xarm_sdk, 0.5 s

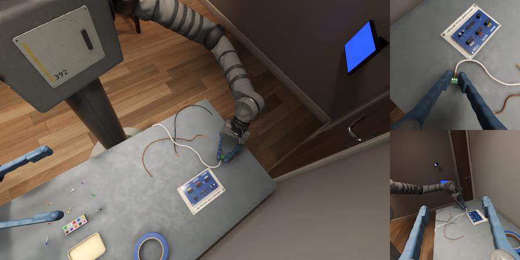R 337 -235 339, 46 89 -7, 89 -46 -3, 124. L 589 184 31, 15 -48 -87, -96 -30 0, 14. Camera 574 -141 769, -18 42 -89, 78 62 13
right.set_servo_cartesian([337.2, -235.2, 338.8, -154.1, -85.5, 36.6])
right.set_gripper_position(850)
left.set_servo_cartesian([588.9, 184.2, 30.6, -179.9, -29.9, -72.8])
left.set_gripper_position(96)

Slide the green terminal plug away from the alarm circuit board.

right.set_servo_cartesian([337.2, -235.3, 338.8, -154.0, -85.6, 36.6])
left.set_servo_cartesian([590.9, 192.4, 31.0, -180.3, -29.9, -97.8])
left.set_gripper_position(2)
